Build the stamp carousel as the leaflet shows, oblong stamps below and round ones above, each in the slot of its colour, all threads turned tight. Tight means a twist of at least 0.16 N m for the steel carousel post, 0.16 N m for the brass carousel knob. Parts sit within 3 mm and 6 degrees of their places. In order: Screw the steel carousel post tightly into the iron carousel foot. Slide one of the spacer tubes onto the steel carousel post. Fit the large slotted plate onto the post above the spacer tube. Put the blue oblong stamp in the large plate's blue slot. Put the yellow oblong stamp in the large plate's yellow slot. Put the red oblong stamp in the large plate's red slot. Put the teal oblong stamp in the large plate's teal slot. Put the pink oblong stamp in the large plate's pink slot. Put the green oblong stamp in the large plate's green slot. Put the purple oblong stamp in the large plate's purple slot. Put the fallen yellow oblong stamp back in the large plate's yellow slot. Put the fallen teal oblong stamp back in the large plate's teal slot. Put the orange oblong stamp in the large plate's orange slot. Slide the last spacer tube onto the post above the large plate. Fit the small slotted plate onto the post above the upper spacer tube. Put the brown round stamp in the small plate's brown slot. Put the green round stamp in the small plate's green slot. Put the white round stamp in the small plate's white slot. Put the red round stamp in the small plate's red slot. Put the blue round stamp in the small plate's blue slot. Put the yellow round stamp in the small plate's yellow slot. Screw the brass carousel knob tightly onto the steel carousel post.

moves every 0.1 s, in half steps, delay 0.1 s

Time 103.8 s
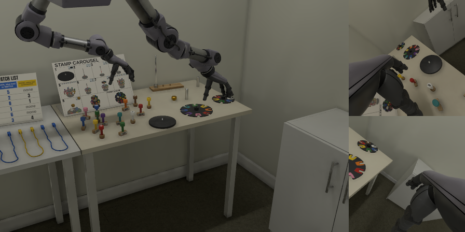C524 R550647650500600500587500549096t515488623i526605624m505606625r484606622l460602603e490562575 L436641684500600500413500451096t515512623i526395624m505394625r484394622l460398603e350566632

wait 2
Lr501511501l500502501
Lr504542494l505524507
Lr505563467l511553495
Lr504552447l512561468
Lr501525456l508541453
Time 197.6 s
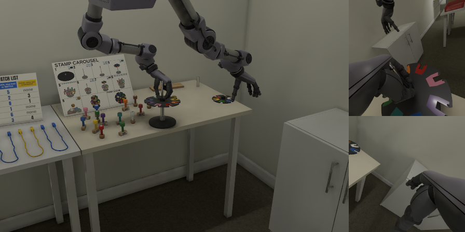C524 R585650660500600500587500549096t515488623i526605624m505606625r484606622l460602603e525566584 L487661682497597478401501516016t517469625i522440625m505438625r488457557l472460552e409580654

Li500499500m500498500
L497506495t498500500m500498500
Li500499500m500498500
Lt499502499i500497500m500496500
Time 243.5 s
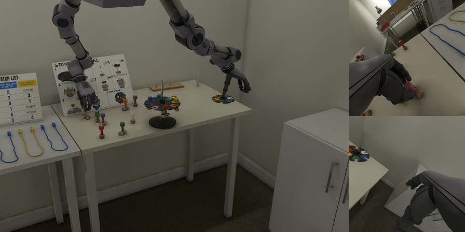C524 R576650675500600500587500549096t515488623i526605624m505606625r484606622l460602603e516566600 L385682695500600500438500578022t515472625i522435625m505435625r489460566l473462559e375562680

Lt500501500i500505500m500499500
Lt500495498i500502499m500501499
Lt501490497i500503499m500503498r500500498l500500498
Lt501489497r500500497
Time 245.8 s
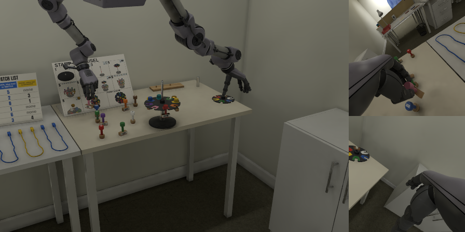C524 R576650675500600500587500549096t515488623i526605624m505606625r484606622l460602603e516566600 L392663691499600500440499580018t515470625i522438625m505436625r488458558l472460553e360541686

L600474455499504498500
L606496454499504498500t501495499i500502499r500500501
L607508455500504500500
L607512455500504500500t501494499i500503499
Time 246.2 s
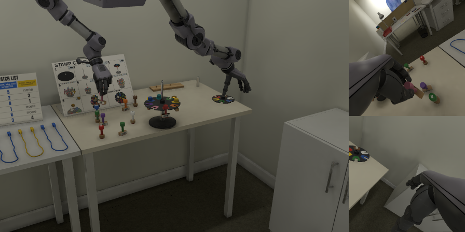C524 R576650675500600500587500549096t515488623i526605624m505606625r484606622l460602603e516566600 L412656683500600500442500582018t515470624i522438625m505436625r488458558l472460553e359543681

L602514456502504499500
L605514456t500495499i500502500
L604512455500504500500t500496499m500502499r500501501l500501501
L604510455
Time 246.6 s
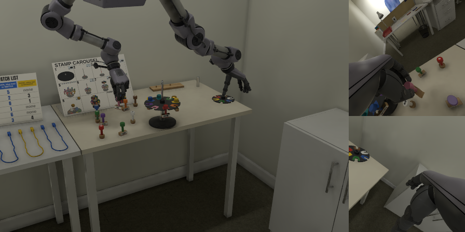C524 R576650675500600500587500549096t515488623i526605624m505606625r484606622l460602603e516566600 L435659673500600500444500583018t515470625i522437625m505436625r488458559l472460553e369563661

L606512454500504500500
L606514454500504500500r500500501l500500501
L603512458500504500500
L586508464500504500500
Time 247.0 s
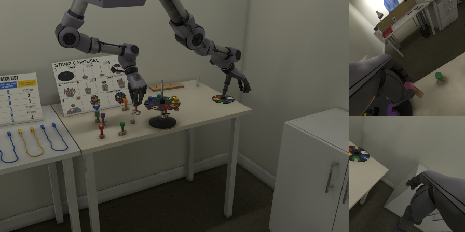C524 R576650675500600500587500549096t515488623i526605624m505606625r484606622l460602603e516566600 L455661664500600500447500585018t515470625i522437626m505436625r488459559l473461554e390578643

L561506473
L534504486
L511502495
L500500500
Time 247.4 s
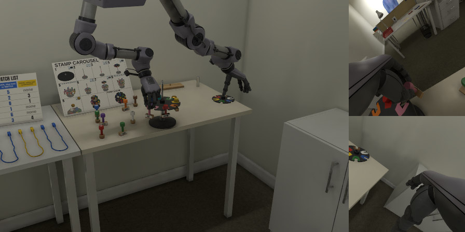C524 R576650675500600500587500549096t515488623i526605624m505606625r484606622l460602603e516566600 L472663657500600500449500586018t515470625i522437626m505436625r488459560l473461554e405582635

hold
L501500502
L506500517498498497500
L513502532
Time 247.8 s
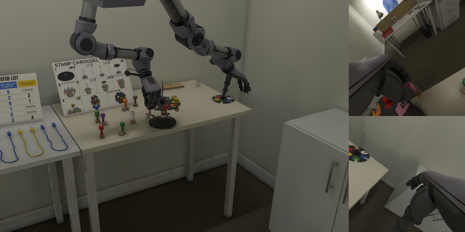C524 R576650675500600500587500549096t515488623i526605624m505606625r484606622l460602603e516566600 L472663657500600500448500586018t515470625i522437626m505436625r488459560l473461554e405582635

L515502535498498497500
L517502527
L514502526
L513504525
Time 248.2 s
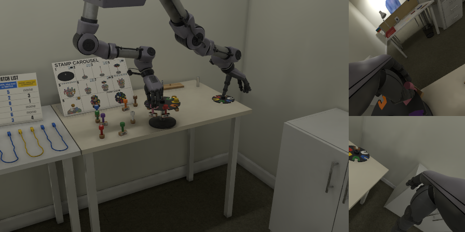C524 R576650675500600500587500549096t515488623i526605624m505606625r484606622l460602603e516566600 L476663664502600498447502585018t515470625i522437626m505436625r488459560l473461554e406584642

L510508515
L503510505t500497499
L500508500t500499500i500501500m500501500
Lt500501500i500499500m500499500
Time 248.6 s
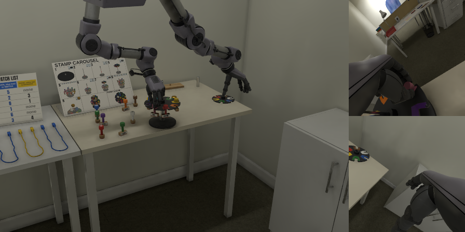C524 R576650675500600500587500549096t515488623i526605624m505606625r484606622l460602603e516566600 L477665667502600498447503585019t515470625i522438625m505436625r488459560l473461554e408584646

hold
Lt500501500i500498500m500499500
L500500500t500501500m500499500
Lt500503500i500497500m500497500
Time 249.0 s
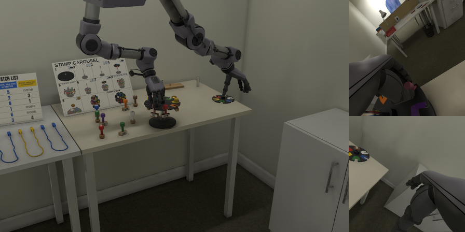C524 R576650675500600500587500549096t515488623i526605624m505606625r484606622l460602603e516566600 L477665667502600499447502585021t515472625i522436626m505435625r488459560l473461554e408584646

Lt500506500i501493500m500493500r500501502l500501501
Lm500494500r500501504l500501503
Lm500497500r500501504l500501504
Lr500500503
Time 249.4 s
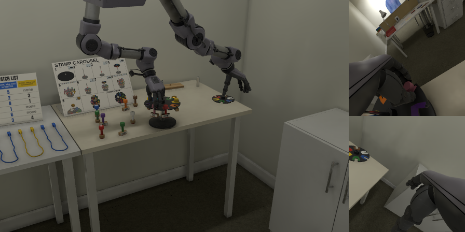C524 R576650675500600500587500549096t515488623i526605624m505606625r484606622l460602603e516566600 L477665667502600499447502585032t515476625i523430626m505429625r489459562l473462556e408584646

Lr500500502l500500502
hold
hold
L500478500r500500501
L497458499501498502500
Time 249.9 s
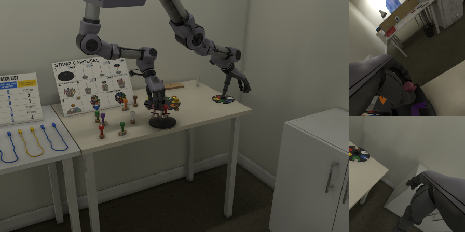C524 R576650675500600500587500549096t515488623i526605624m505606625r484606622l460602603e516566600 L477665667502600498447503585034t515478625i523429626m505429625r489460565l473462559e408584646

L484460494501492502500
L466476484500484500500
L447496477500474500500
L437514472498468501500
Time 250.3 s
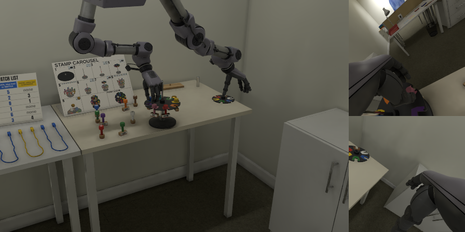C524 R576650675500600500587500549096t515488623i526605624m505606625r484606622l460602603e516566600 L472658665502600499441502580034t515478625i523429626m505429625r489460566l473462559e402582643

L431522470498466501500
L432524472501466502500
L432524472501464502500
L434524471500464500500
